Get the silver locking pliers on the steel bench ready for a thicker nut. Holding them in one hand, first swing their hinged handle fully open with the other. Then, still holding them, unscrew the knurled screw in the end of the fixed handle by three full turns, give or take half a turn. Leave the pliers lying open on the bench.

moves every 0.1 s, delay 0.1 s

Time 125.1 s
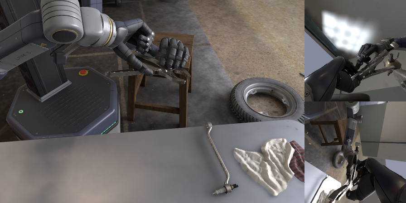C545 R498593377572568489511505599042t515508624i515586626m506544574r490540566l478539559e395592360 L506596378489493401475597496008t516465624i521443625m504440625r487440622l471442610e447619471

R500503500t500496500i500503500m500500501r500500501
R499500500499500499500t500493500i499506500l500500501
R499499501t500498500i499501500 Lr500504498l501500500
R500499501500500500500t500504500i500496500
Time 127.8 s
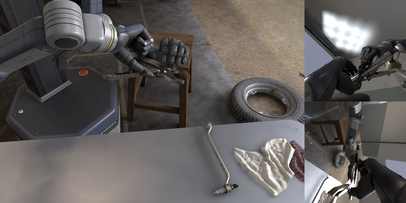C545 R498595377572568489511505599031t517516624i517578626m506545563r490542556l478542551e395593360 L506596378489493401475597496031t516477624i521431625m503430625r487429622l472429610e447619471

hold
L501500507t500500501
L505501516
L508500523
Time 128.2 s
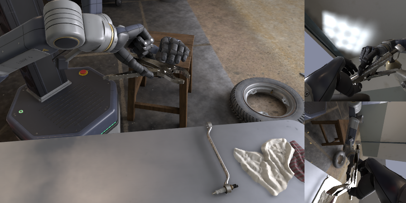C545 R498594377572568489511505599031t517516624i517578626m506545563r490542556l478542551e395593360 L507596380489493401475597496035t515478624i521428625m503428625r488428622l472425610e447620472

L508498527
R503506495499504499500 L506496530
R509519487499511498500e493510505 L504493532
R513528481499514497500e492514508 L503491535
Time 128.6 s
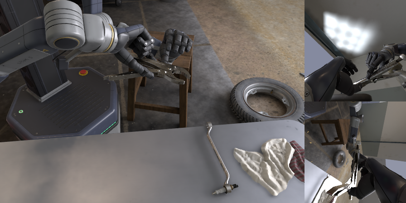C545 R499596376573568487513505599031t517516624i517578626m506545563r490542556l478542551e395593361 L510595390489493401475597496035t515478625i521428625m503428625r488428622l472425610e446621477

R514530480499515496500e494515510 L501489538
R514530480499516496500 L500487541
R514529480499516497500 L499485542
R514529480498515497500t500531492r500501500 L499489531
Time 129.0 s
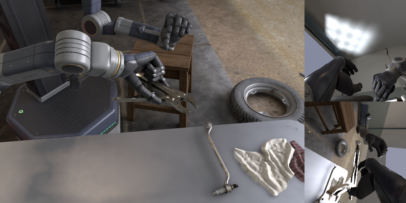C545 R505609366571564470535505593031t517516624i517578626m506545563r490542556l478542551e392600365 L511591407489494401475597497035t515478625i521428625m503428625r488428622l472425610e443624485

R514529480498515496500 L499495514
R515530480499516496500
R515529480499516496500
R515528480498515497500
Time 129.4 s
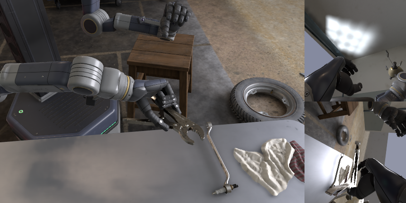C545 R513625355563560451559504581031t517516624i517578626m506545563r490543556l478542550e393606372 L511588415489493401474597496035t515478625i521428625m503428625r488428622l472425610e442624489

R515528480498515497500
R514528482499514496500
R512528485499513496500
R509526488499510497500
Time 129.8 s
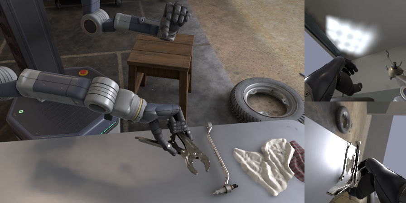C545 R519638346554556437575502566031t517516624i517578626m506545563r490543556l478542550e399607376 L511588415489493401474597496035t515478625i521428625m503428625r488428622l472425610e442624489

R506525492499506498500
R503524496499503499500
R501523500
R500516501
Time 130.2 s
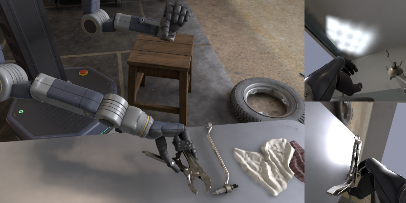C545 R521650342549555432580502560031t517516624i517578626m506545563r490543556l478542550e402607378 L511588415489493401475597496035t515478625i521428625m503428625r488428622l472425610e442624489

R500506501
hold
R499497501
hold
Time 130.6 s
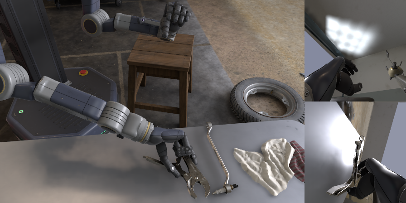C545 R521654342549554432580502560031t517516624i517578626m506545563r490543556l478542550e403606378 L511588415489493401475597496035t515478625i521428625m503428625r488428622l472425610e442624489

hold
hold
R499496501 L500500501
hold
hold
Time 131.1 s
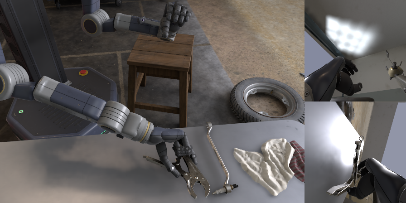C545 R521653342549555432580502560031t517516624i517578626m506545563r490543556l478542550e402606378 L511588415489493401475597496035t515478625i521428625m503428625r488428622l472425610e442624489

R499499500
R499504501502500501500t499531492
R499508501503500502500
R500509501503500501500
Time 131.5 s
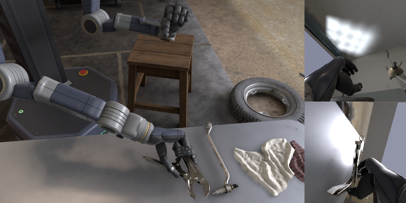C545 R521654342549556433580501560031t517516624i517578626m506545563r490543556l478542550e403606377 L511588415489493401475597496035t515478625i521428625m503428625r488428622l472425610e442624489

R499508500503501501500
R499506500
R499504500
hold
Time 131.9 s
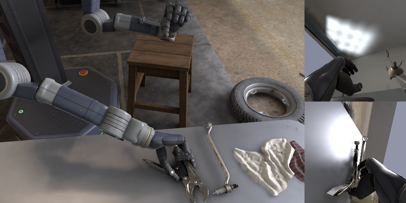C545 R521659342547559435581501559031t516516624i517578626m506545563r490543556l478542550e405604377 L511588415489493401475597496035t515478625i521428625m503428625r488428622l472425610e442624489

R499501501
hold
hold
hold
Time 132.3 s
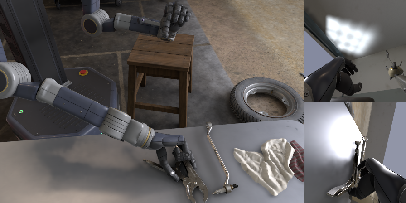C545 R521659342548559435581500559031t515516624i516578625m506545563r490543556l478542550e405604377 L511588415489493401475597496035t515478625i521428625m503428625r488428622l472425610e442624489

hold
Rt500516498i501484498
Rt501500500i501500500
Rt500499500i500501500
Rt501498500i501503500
Rt500497500i500504500
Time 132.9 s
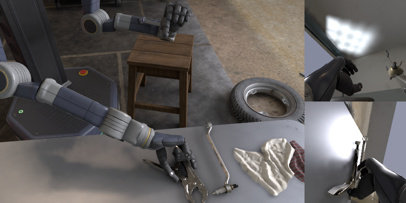C545 R521659342548559435581500559034t515513624i515580625m506545563r490543556l478542550e405604377 L511588415489493401475597496035t515478625i521428625m503428625r488428622l472425610e442624489

Rt501492500i501508500m500499503r500499502l500499501
Rt500491500i500510500m500499507r500498504l501498505
Ri500509500m500498507r500499503l500499504
Rt500496499m500500506r500499506l501498504
Rt500501500i501500500m500500505r500499507l500499505
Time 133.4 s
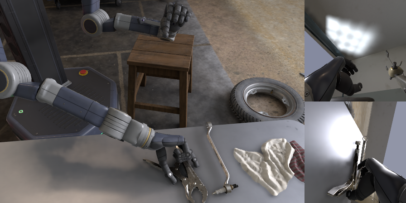C545 R521660342547559435581500559048t515504625i515591626m506543570r490541560l478540555e405604377 L511588415489493401475597496035t515478625i521428625m503428625r488428622l472425610e442624489

Rt501510500i501490500m500501503r500499504
Rt502522499i502478499m500500499r500500499l500501500
Rt503532495i503468496m500500497l501501497
Rt502523496i502478496m500500497r500500497
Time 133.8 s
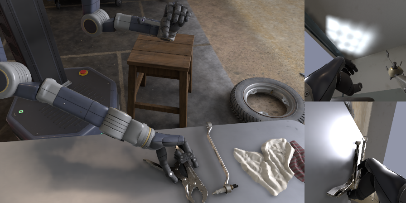C545 R521660342548559435581500559035t515513624i515582625m506544573r490540564l478539558e405604377 L511588415489493401475597496035t515478625i521428625m503428625r488428622l472425610e442624489

R499496501t501515498i501486498m500500497r500500497l501501498e500497495
R499490501t500505500i500495500m500500497l500501498
R499481501500500500500t500499500i500501500m500500497r500500497l500500498
R497474502r499501499l500500499
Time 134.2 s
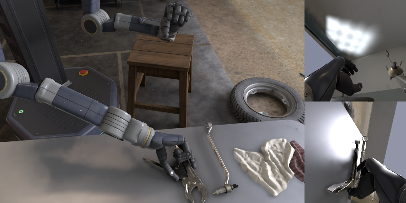C545 R521657342547559435581501559028t516518624i515577625m506544568r490540560l479540554e404604375 L511588415489493401474597496035t515478625i521428625m503428625r488428622l472425610e442624489

R491472503t500496500m500500506r500500506l500499506
R486470504t500490500i500508500l500499506
R481469506m500500506
R477468506
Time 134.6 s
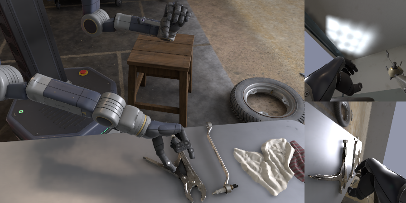C545 R518646344547559435581501559034t515513624i515581625m506543572r490540565l479539558e398607376 L511588415489493401475597496035t515478625i521428625m503428625r488428622l472425610e442624489

R473467507
R471467508
R471467508
R471467509
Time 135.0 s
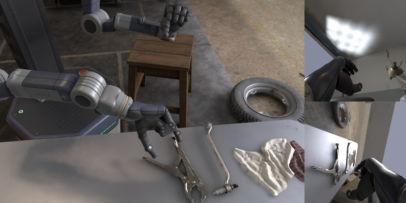C545 R505630347547559435581500559043t515507624i515586625m506543574r490540566l479539560e386613379 L511588415489493401475597496035t515478625i521428625m503428625r488428622l472425610e442624489

R478475507
R489489504
R498498502
hold
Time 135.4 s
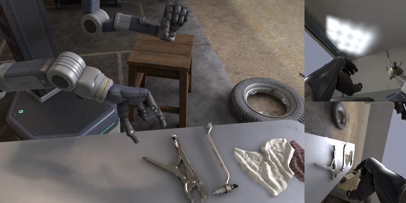C545 R497622349547559435581500559043t515507624i515586625m506543574r490540566l479539560e382614381 L511588415489493401475597496035t515478625i521428625m503428625r488428622l472425610e442624489

hold
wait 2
R500500500
R500501500
hold
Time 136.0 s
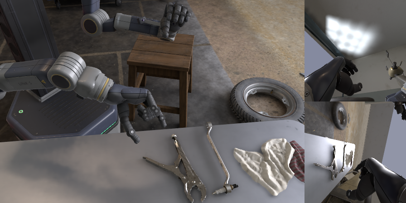C545 R497622349547559435581501559043t515507624i515586625m506543574r490540566l479539560e383614380 L511588415489493401475597496035t515478625i521428625m503428625r488428622l472425610e442624489

hold
hold
hold
hold
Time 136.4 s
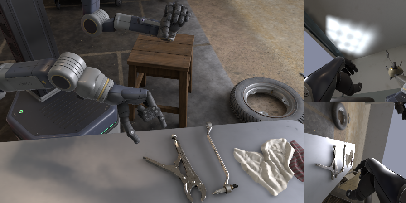C545 R497623349547559435581501559043t515507624i515586625m506543574r490540566l479539560e382614380 L511588415489493401475597496035t515478625i521428625m503428625r488428622l472425610e442624489

hold
hold
hold
hold
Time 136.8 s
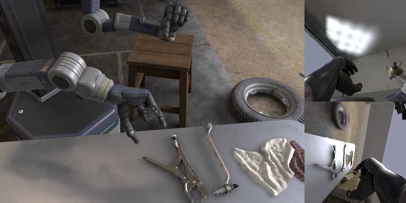C545 R497623349547559435581501559043t515507624i515586625m506543574r490540566l479539560e382614380 L511588415489493401475597496035t515478625i521428625m503428625r488428622l472425610e442624489

done
